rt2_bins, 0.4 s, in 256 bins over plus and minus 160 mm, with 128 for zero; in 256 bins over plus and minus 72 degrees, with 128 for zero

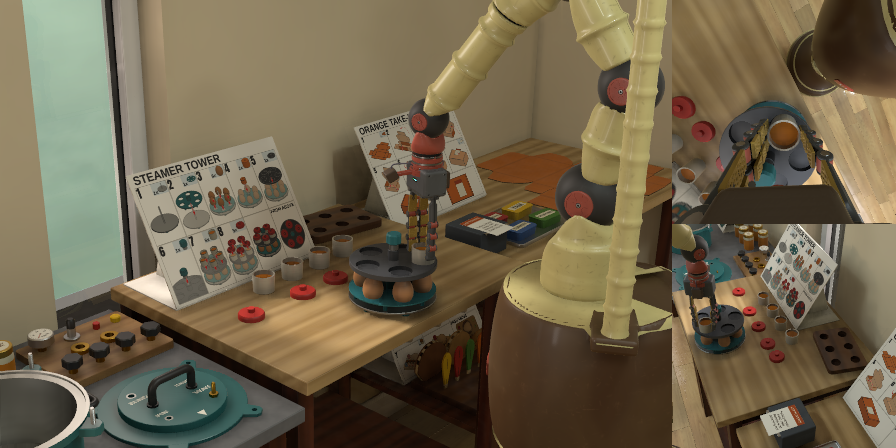R 359 -113 128, 0 0 -100, -58 82 0, 48. Base. Camera 75 1824 928, 22 -91 -36, -97 -24 0

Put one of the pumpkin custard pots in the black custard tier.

0 128 128 127 127 128 128 133 128 128 128
